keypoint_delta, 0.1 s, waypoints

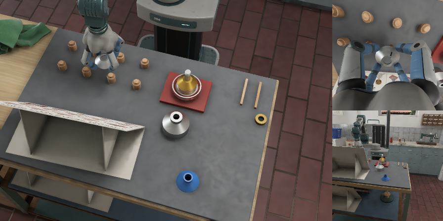R -205 1119 838, 0 100 0, 61 0 -79, 63, tips 0 -41 157, 41 0 157, 0 40 157, -41 0 157. Base. Camera 1238, 0 87 50, 100 0 0

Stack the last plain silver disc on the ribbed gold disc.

R552487488507500487494500515t500505499i492500498m500490497r509500498 B500500500
